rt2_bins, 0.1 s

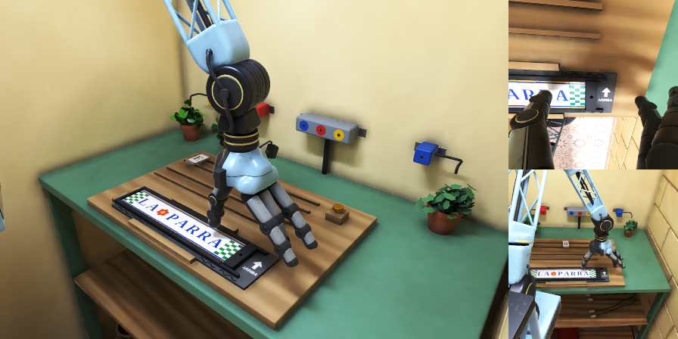R 542 -208 903, 1 -5 -100, 29 -96 5, 152, tips 0 -87 178, 30 125 157, 0 88 179, -30 125 157. Camera 231 -704 1330, 49 75 -45, 84 -55 1

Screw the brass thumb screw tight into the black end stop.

0 128 128 128 128 128 128 0 128 128 128 128 128 128 128 128 128 128 128 128
